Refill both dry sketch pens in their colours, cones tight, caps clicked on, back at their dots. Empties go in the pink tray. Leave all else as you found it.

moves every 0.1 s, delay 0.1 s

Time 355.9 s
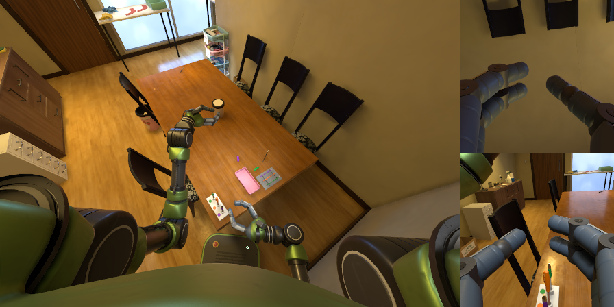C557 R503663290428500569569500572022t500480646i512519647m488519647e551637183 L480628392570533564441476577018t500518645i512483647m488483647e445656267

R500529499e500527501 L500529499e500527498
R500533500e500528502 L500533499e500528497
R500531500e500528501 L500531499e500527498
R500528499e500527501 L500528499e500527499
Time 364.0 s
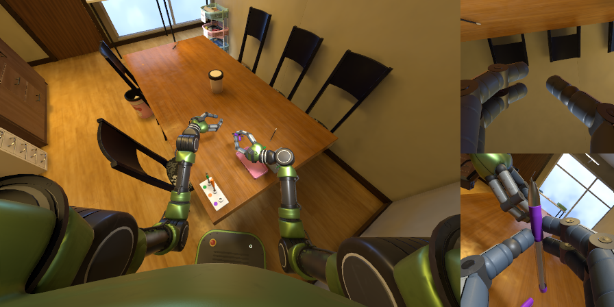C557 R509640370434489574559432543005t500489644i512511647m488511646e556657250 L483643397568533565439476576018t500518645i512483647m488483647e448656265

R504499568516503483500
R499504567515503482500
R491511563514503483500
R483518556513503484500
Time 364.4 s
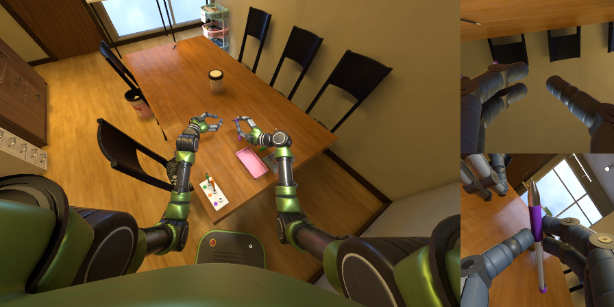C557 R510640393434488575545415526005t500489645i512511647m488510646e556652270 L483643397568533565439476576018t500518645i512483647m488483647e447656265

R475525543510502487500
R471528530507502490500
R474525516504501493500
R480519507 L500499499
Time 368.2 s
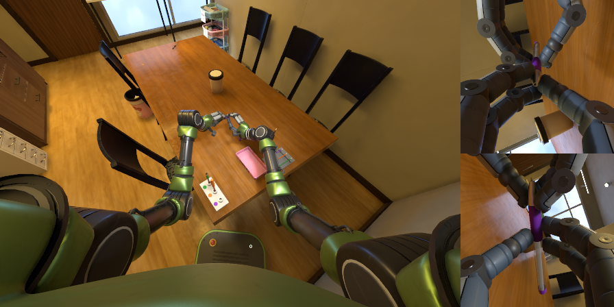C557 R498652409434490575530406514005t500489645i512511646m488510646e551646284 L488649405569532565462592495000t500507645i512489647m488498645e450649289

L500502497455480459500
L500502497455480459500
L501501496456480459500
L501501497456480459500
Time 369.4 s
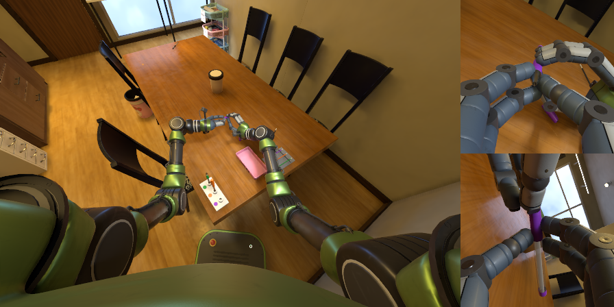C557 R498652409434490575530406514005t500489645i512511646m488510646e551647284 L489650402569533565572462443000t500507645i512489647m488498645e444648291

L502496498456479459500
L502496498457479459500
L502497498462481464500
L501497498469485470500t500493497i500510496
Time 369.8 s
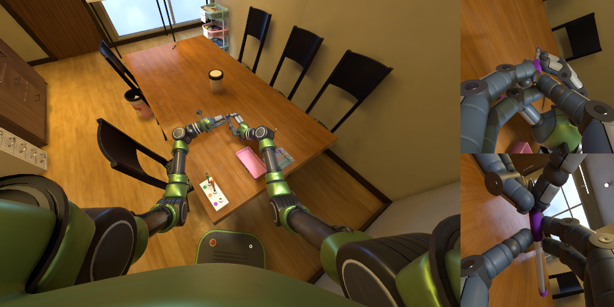C557 R498652409434490575530406514005t500489645i512511646m488510646e551647284 L490649402569533564550414491000t500507645i512489647m488498645e445651283

L501498499481490481500t500498499i500504499m500501500
L500498499491495490500t500501500i500499500m500499500
Lt500502500i500498500m500498500
L500499499t500503500i500497500m500496500
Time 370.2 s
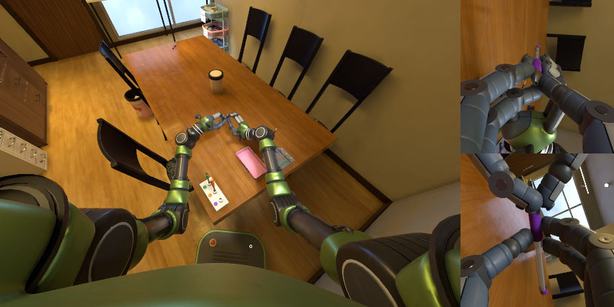C557 R498652409434490575530406514005t500489645i512511646m488510646e551647284 L490648402569533564530406516000t500509646i512488648m488498645e446653277

Lt500504499i500496499m500495500
Lt500509500i500493499m500488501
Lt500507500i500496499
Li500498499m500491501
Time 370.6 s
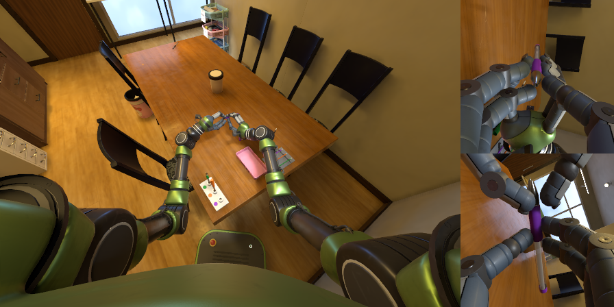C557 R498652409434489575530406514005t500489645i512511646m488510646e551647284 L490648402569532565529406516011t500515645i512483647m488490645e446653277

Li500501500m500495501
L500499499502501502500
L500500499510505509500
L500501499521510519500
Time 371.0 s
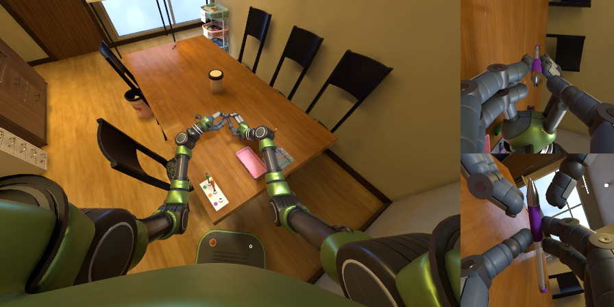C557 R498652409434489575530406514005t500489645i512511646m488510646e551647284 L490648402569532565531406515018t500518645i512483647m488484646e446653277

L499502499534515532500
L499502499544520541500
L498502500549523546500
L498501500551525548500
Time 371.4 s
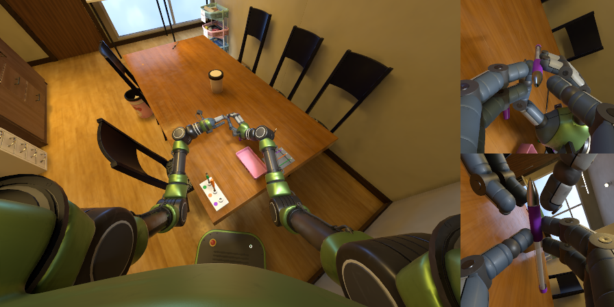C557 R498652409434490575530406514005t500489645i512511646m488510646e551647284 L490649402568532565561426473018t500518645i512483647m488484646e445651283

L498501500551525549500
L498501501551526549500
L497500501551525549500
L497499502551525549500
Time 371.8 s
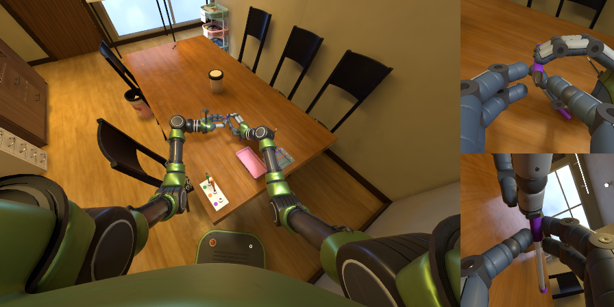C557 R498652409434490575530406514005t500489645i512511646m488510646e551647284 L489650403568532565570497429018t500518645i512483647m488484646e444647292

L498498501551525549500
L499497502552525549500
L499497502552525549500
L499497501552525549500
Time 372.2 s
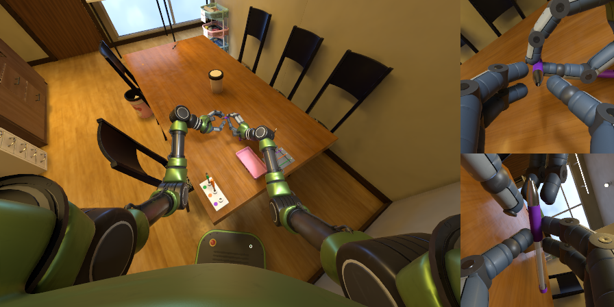C557 R498652409434489575530406514005t500489645i512511646m488510646e551647284 L488650404569532565529570435018t500518645i512483647m488484646e445645296

L499496501552524549500
L500495500552524549500
L500496500552524550500
L501496499552524550500
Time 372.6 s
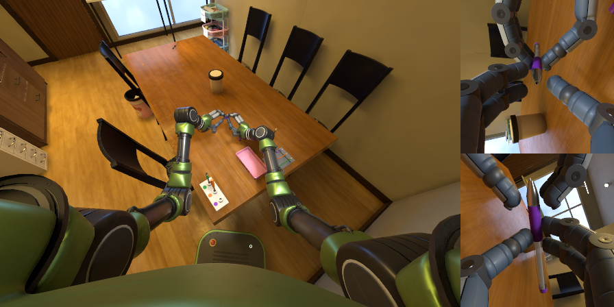C557 R498652409434489575530406514005t500489645i512511646m488510646e551647284 L488649404570532564469594488018t500518645i512483647m488484646e449647292

L502496498553524549500
L502496498553524549500
L503497497553524549500
L503498496552523548500
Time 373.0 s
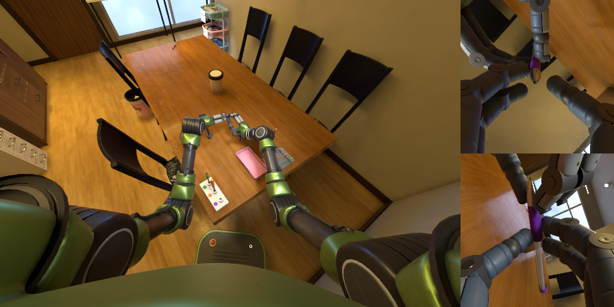C557 R498652409434489575530406514005t500489645i512511646m488510646e551647284 L488647405570533564430551550018t500518645i512483647m488484646e450651282

L503499496546521542500
L502499496538517534500
L500499498525510521500
hold
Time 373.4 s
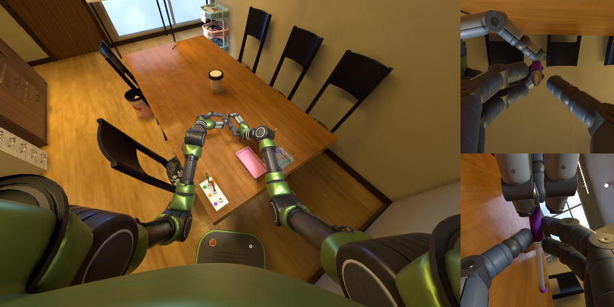C557 R498652409434489575530406514005t500489645i512511646m488510646e551647284 L489647404569534564435490576018t500518645i512483647m488484646e450654273

L500499499505501503500
hold
hold
hold
L500500499
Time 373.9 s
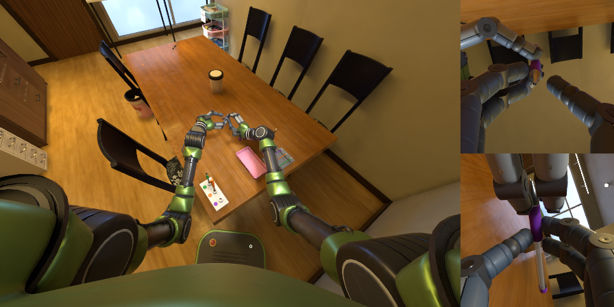C557 R498652409434489575530406514005t500489645i512511646m488510646e551647284 L489647404569532565440476576018t500518645i512483647m488484646e449655271

L500501498501501499500t500496500i500505500m500503500
Lt500495500i500506500m500504500
L499501498501500499500m500504500
L500499499t500495500i500506499m500504500
Lt500495500i500506499m500504500
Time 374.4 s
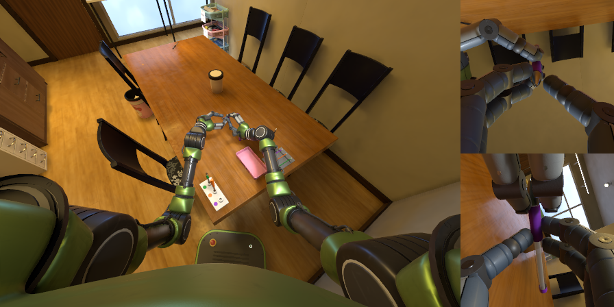C557 R498652409434489575530406514005t500489645i512511646m488510646e551647284 L489647403570531565440476576010t500514645i512488647m488487646e449655270

Lt500495500i500506500m500504500
Lt500501500i500500499m500505500
Li500500499m500505500
Lt500501499m500505500
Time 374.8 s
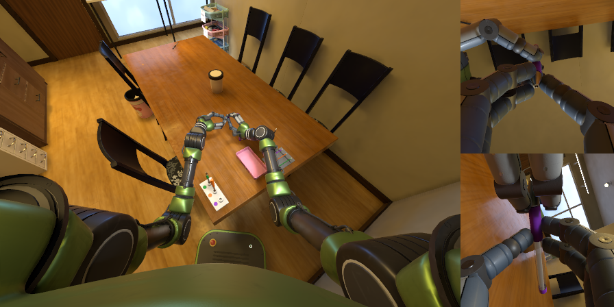C557 R498652409434489575530406514005t500489645i512511646m488510646e551646284 L489648403569531565440476576003t500511646i512490648m488491646e449655270

Lt500495499i500504499m500500499
L500499499499500498500t500494498i500505499m500500499
L500499500491496491500t500495499
L499499500481492482500t500497499i500505498
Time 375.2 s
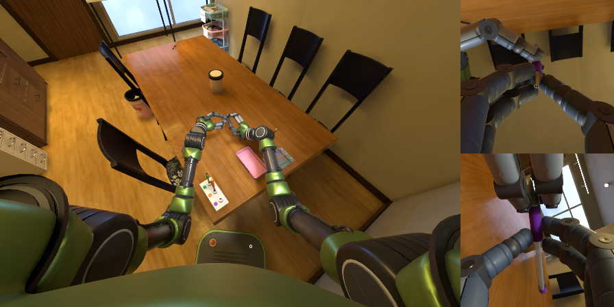C557 R498652409434489575530406514005t500489645i512511646m488510646e551646284 L489647403569531565440476576001t500510645i512490647m488494646e449655270

L498499501468486471500
L497500501459482463500i500506498
L497501501454479458500
L497501501452479457500
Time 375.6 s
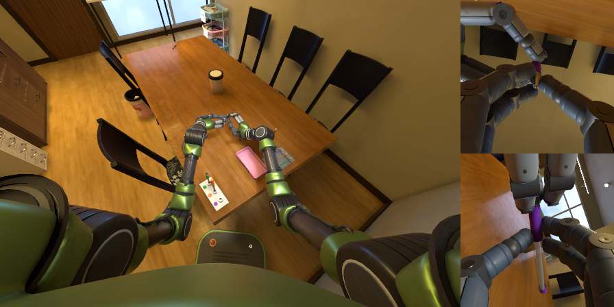C557 R498652409434489575530406514005t500489645i512511646m488510646e551647284 L489648404570531564429517569001t500510645i512490647m488494646e450654274

L498502500452479456500t500496499
L498502499451479456500i500507498m500501500
L499503498451479456500t500495498m500501499
L499503498451479456500t500495498i500508497m500502499
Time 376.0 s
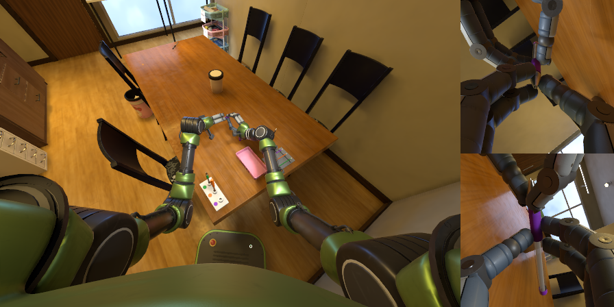C557 R498652409434490575530406514005t500489645i512511646m488510646e551646284 L488648404570530565443579525000t500510645i512490647m488494646e450651284

L499503498451479456500
L499502498451480455500
L500502497451480455500
L501502496451480455500
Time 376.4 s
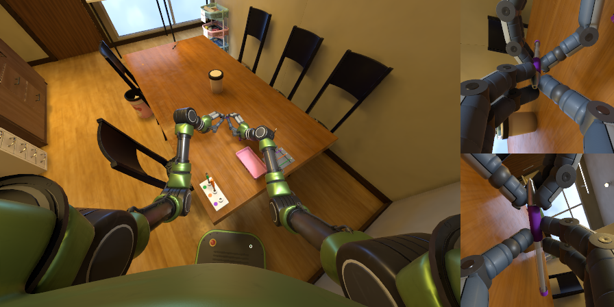C557 R498652409434490575530406514005t500488645i512510646m488510646e551647284 L488649404569530566491594466000t500509645i512490647m488496645e448647292

L501502496451479455500
L502501496451479455500
L502500496451479455500
L502500496452479454500
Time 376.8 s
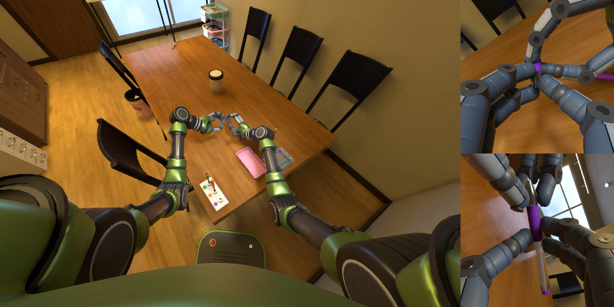C557 R498652409434490575530406514005t500488645i512510646m488510646e551647284 L488650403569531565545552428000t500509645i512490647m488496645e445645295

L502499497452479454500
L502499497452478454500
L502498497451478454500
L502498497451478454500
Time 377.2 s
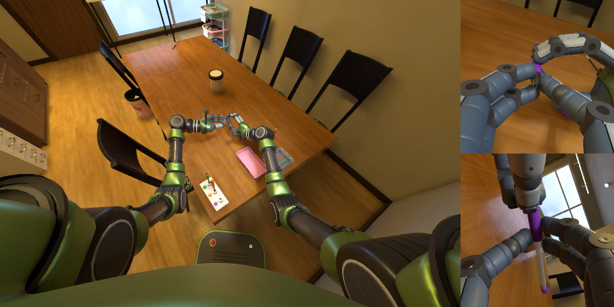C557 R498652409434490575530406513005t500488645i512510646m488510646e551647284 L489650402569531565572480433000t500509645i512490647m488496645e443647292

L502497498451478454500
L502497498453478455500
L501498499458480460500
L501498499466483467500t500496499i500506498
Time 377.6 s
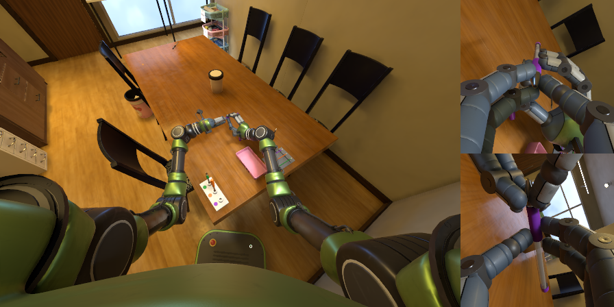C557 R498652409434489575530406513005t500488645i512510646m488510646e551647284 L490649402570532564555419480000t500509645i512490647m488496645e445651283

L500499499478489479500t500499499i500502499
L500499499489494489500t500501500i500499500m500499500
Lt500502500i500498500m500497500
Lt500503500i500497500m500496500
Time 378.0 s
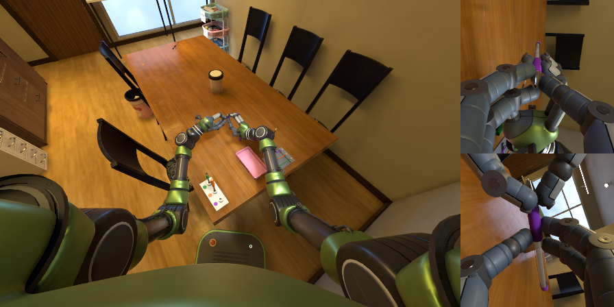C557 R498652409434489575530406513005t500488645i512510646m488510646e551647284 L490648402570531564529405514001t500510645i512489647m488496645e446653277

Lt500504500i500496500m500495501
Lt500507500i500494499m500491501
Lt500505500i500496499m500492501
Lm500493501
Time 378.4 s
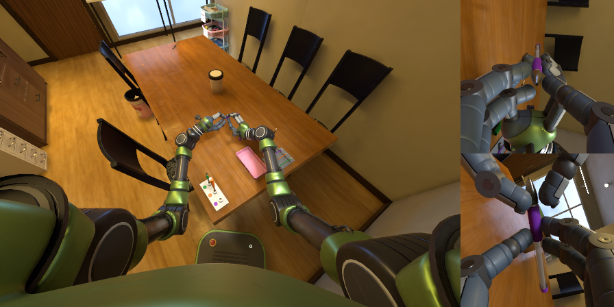C557 R498652409434489575530406514005t500488645i512510646m488510646e551647284 L490649402570531565528405515010t500514645i512485647m488490645e446653276

hold
L500500499501501501500
L500500499509504509500
L500501499520509518500
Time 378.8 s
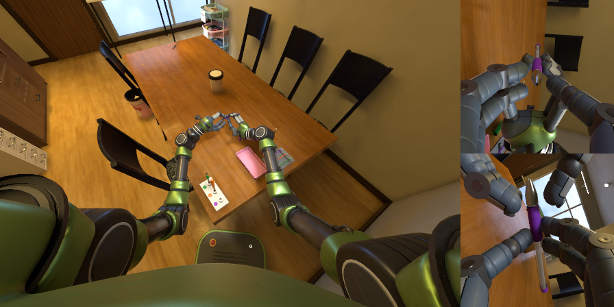C557 R498652409434489575530406514005t500488645i512510646m488510646e551647284 L490649402570531565529405515017t500518645i512483646m488484646e446653276

L499501499533514530500
L499502499542518539500
L498502499547521544500
L498502500549522546500
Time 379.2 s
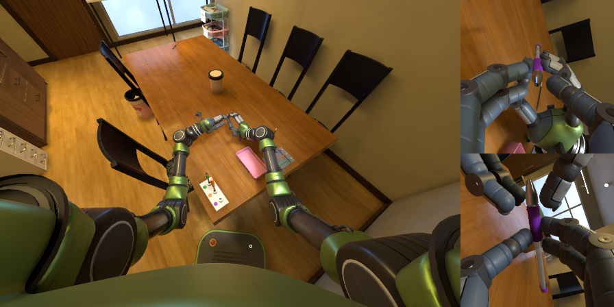C557 R498652409434490575530406514005t500488645i512510646m488510646e551647284 L490649402569531566554418481017t500518645i512483646m488484646e445651282

L497502500549523546500
L497501500549523546500
L497500500548523546500
L498499501549523547500
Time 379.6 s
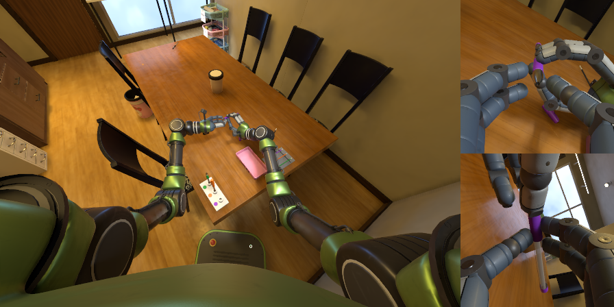C557 R498652409434490575530406514005t500488645i512510646m488510646e551647284 L489650402569530566572479434017t500518645i512483646m488484646e443648291

L498498502549522547500
L498498502549522547500
L498497501549522547500
L499497501549522547500
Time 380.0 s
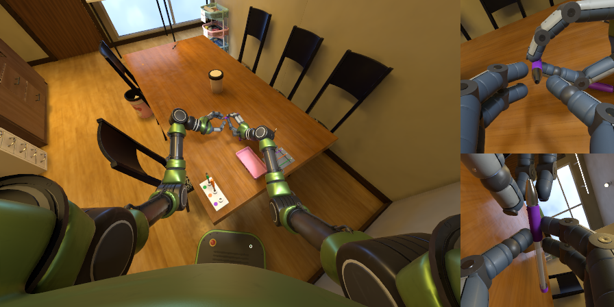C557 R498652409434490575530406514005t500488645i512510646m488510646e551647284 L488650403569530565544554428017t500518645i512483646m488484646e445646295

L499496500549522547500
L500496500550522547500
L500496500550522547500
L500496500550522547500
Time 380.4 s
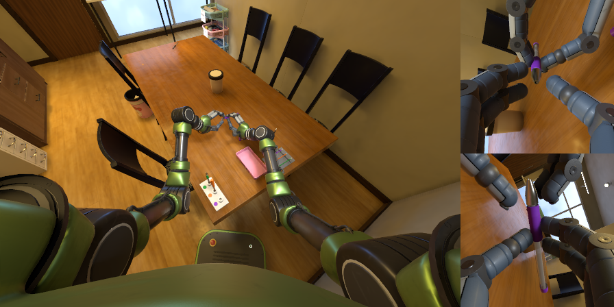C557 R498652409434489575530406514005t500488645i512510646m488510646e551647284 L487649403570530565488594469017t500518645i512483646m488484646e448647292

L501496499550521546500
L502496498550521546500
L502496497550521546500
L502497497549521546500
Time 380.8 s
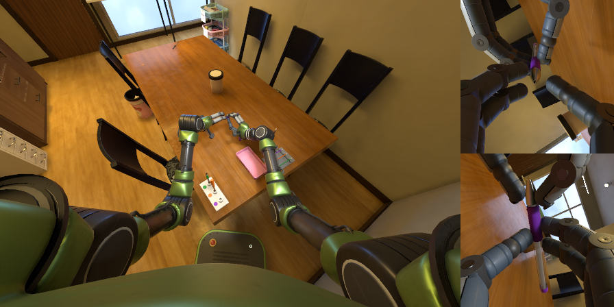C557 R498652409434489575530406514005t500488645i512510646m488510646e551647284 L488648404570530565440574530017t500518645i512483646m488484646e450651283

L502498496544519541500
L502498497536515533500
L501499498524509521500
L500499499
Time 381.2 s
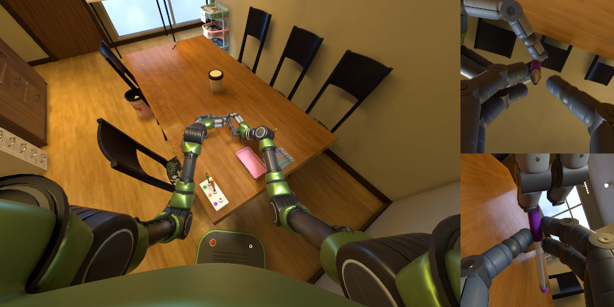C557 R498652409434489575530406514005t500488645i512510646m488510646e551647284 L488647403570532564430514570017t500518645i512483646m488484646e450654274

L500499499
hold
hold
hold
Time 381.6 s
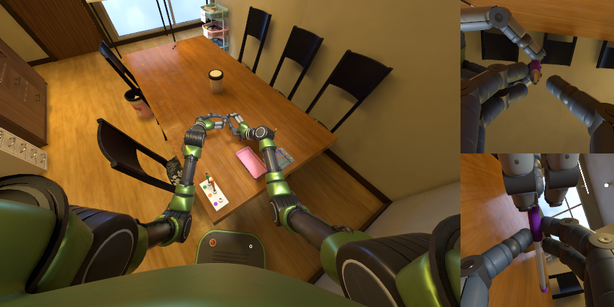C557 R498652409434489575530406514005t500488645i512510646m488510646e551647284 L488647403569531565431500573017t500518645i512483646m488484646e449654272

L500500498501500499500
Lt500496500i500504500m500503500
L499501498501500499500t500495500i500505500m500504500
Lt500495500
Lt500495500i500505500m500504500
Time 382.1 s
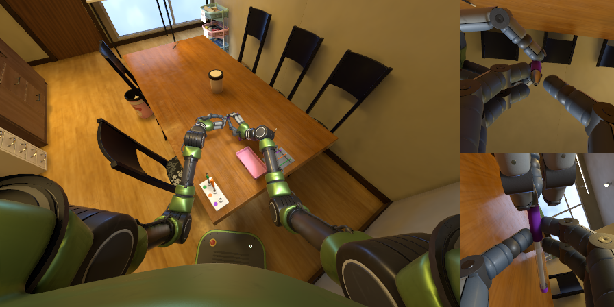C557 R498652409434489575530406514005t500488645i512510646m488510646e551647284 L488648403570530565431500573011t500514646i512486647m488486646e449655271

Lt500495500i500505500m500504500
Lt500495500i500505500m500504500
Lt500497500i500501500m500504500
Lt500501500m500504501
